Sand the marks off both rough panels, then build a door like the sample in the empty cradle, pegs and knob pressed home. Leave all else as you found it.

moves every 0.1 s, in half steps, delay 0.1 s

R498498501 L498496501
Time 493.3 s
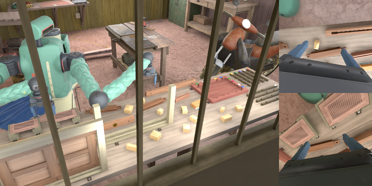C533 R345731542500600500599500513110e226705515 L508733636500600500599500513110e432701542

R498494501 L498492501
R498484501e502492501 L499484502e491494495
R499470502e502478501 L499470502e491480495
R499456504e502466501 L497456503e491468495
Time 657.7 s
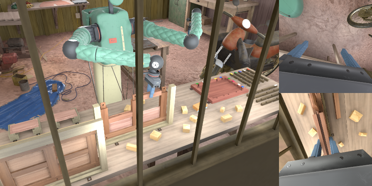C533 R509703550485599493457500590025e393637581 L625697804500600500586500550110e592665688

R498510501
R498524501
R498546501
R498562501502500501500e522536496
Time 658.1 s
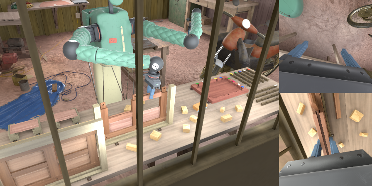C533 R509706550485599493457500590025e393638581 L625697804500600500586500550110e592665688

R498572501e522542496
R498574501e522544496
R498566501e520540497
R498554501
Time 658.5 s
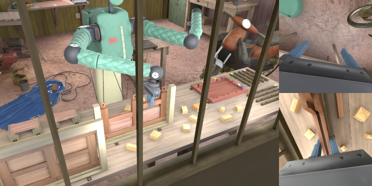C533 R509721550485599494457499590025e394645580 L625697804500600500586500550110e592665687

R497542503
R497534503
R498524501
R498516501
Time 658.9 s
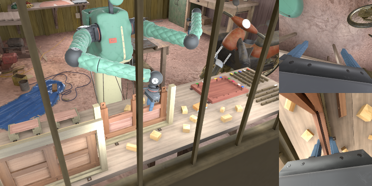C533 R509728550485599494457499590025e394649580 L625697804500600500586500550110e592665688

R498516501
hold
hold
R498508501
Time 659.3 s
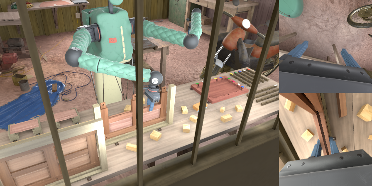C533 R509728550485599493457500590025e395650580 L625697804500600500586500550110e592665687

R498502501500500500515
hold
hold
R497500503
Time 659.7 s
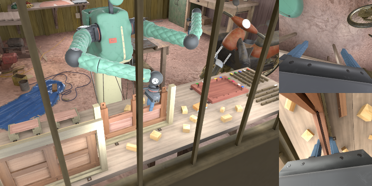C533 R509729550485599494457499590036e395650580 L625697804500600500586500550110e592665687

hold
hold
hold
hold
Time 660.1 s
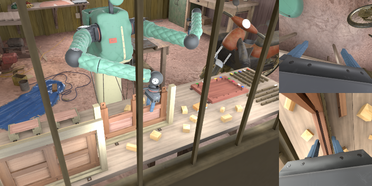C533 R509729551485599493457499590040e394650580 L625697804500600500586500551110e592665688

hold
R498486501
R497468503
R492448514e508478502
R484436527
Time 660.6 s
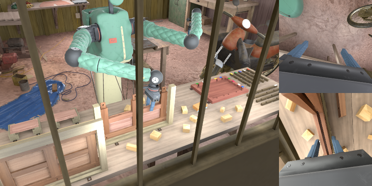C533 R509726551485599493457500590040e394648580 L625697804500600500586500550110e592665688

R472440546498498499500
R462456558497494497497
R451476552493488494500e452490500
R446492541490482493500e441494501
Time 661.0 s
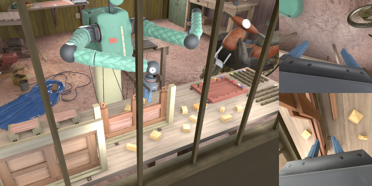C533 R504714559486599492455501589040e386642580 L625697804500600500586500550110e592665688

R443506529486476490500e437506502
R439512522483472487500e424514505
R438514519484472485500e414516508
R436514519484472485500
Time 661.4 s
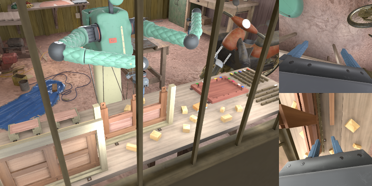C533 R492715566496598479441515580037e368641581 L625697804500600500586500550110e592665688

R432514520484472483500
R431514521485474481500
R429514521485476479500
R425516522483474478500
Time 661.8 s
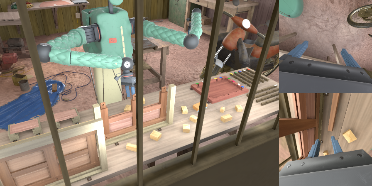C533 R478718570514594469430532563037e345645586 L625697804500600500586500550110e592665688

R422516523484476477500
R418516524486478475500
R412518524487482473500e370540574
R410518523485486473500e371536585
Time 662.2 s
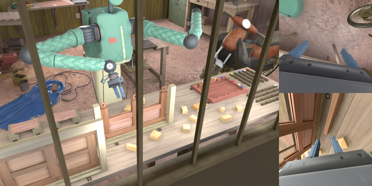C533 R461722575536585462427551545037e317654597 L625697804500600500586500550110e592665688

R405520524486490471500e371536598
R408516521486492471500
R405516518484498470500
R405518518484504470500
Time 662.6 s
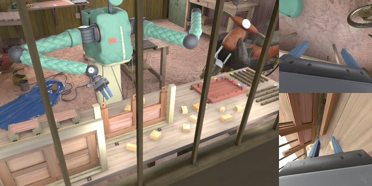C533 R441726580557571458437570533037e288661620 L624696804500600500586500550110e592666687

R412516516486508471500
R414514514485510473500
R422512510486512475500
R427512508486516477500
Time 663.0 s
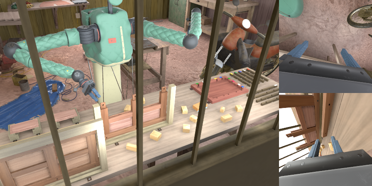C533 R422730583568552447455585526037e268664644 L624696804500600500586500551110e592666687

R431510507485518479500e467518570
R431508507483520480500e472528567
R426510505481524478500e476524562
R430510504481524480500e487510538
